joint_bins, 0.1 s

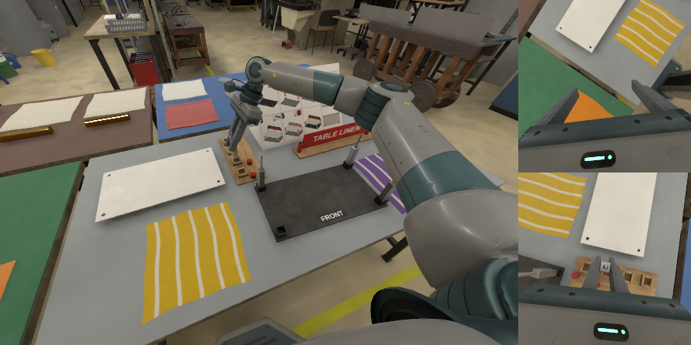R joints 87 32 -84 78 -72 78 -55, 696 -106 116, -7 45 -89, 99 16 0, 20. L joints 83 92 -53 128 -69 92 -4, 407 434 256, 24 -24 -94, -70 -71 0, 128. Torso joints 649. Base. Camera 132 -24 556, 66 -22 -72, -31 -95 0

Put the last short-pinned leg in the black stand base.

127 129 130 137 131 135 117 0 128 128 128 128 128 128 128 255 129 128 128 128
